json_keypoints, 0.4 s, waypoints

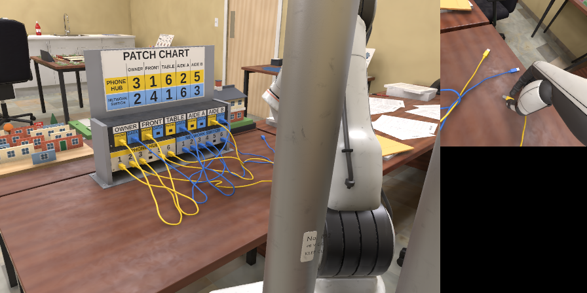R 579 -205 28, 34 11 -94, -54 -79 -29, 2, tips 21 49 177, 22 83 178, 9 62 106, -14 57 94, -30 56 85. Base. Camera -304 305 508, 90 -26 -36, -27 -96 2
{"arm": {"points": [538.6, -218.8, 140.4, 584.9, -196.4, 31.4, 572.9, -213.8, 25.0], "thumb": [21.3, 49.3, 176.8], "index": [22.3, 83.2, 178.0], "middle": [8.9, 62.2, 105.6], "ring": [-14.1, 57.2, 93.8], "little": [-30.0, 55.9, 84.5]}, "base": [0.0, 0.0, 0.000]}

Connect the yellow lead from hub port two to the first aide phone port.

{"arm": {"points": [553.9, -196.4, 142.1, 592.4, -185.2, 28.4, 579.9, -203.4, 24.6], "thumb": [21.4, 49.2, 176.8], "index": [22.2, 83.5, 178.1], "middle": [8.8, 62.0, 106.0], "ring": [-14.4, 57.3, 93.3], "little": [-30.4, 56.0, 84.3]}}
